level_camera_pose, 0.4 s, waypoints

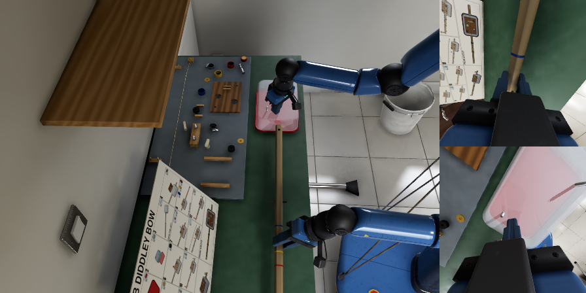R 127 1061 946, -11 99 13, 76 0 65, 0. L 98 1083 439, -64 76 6, 76 65 -7, 23. Base. Camera 1142, -6 80 59, 100 8 0
R532765487489599513576500565000 L525771360436576506576565493023 B500500500

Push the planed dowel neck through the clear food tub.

R531767487488598513576501566000 L525771360435576505575565493012 B500499500
